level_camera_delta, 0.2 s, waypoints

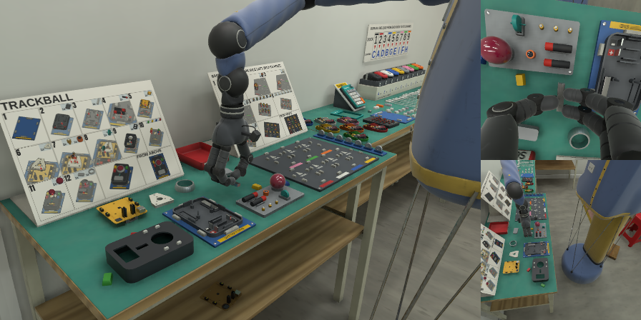R -15 445 937, 0 100 -2, -66 -2 -75, 5, tips 0 -15 159, 15 12 160, -15 13 160. Camera 483, 1 38 92, 100 -3 0

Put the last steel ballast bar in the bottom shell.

R465483455496502501495t500505497i500496498m500497499
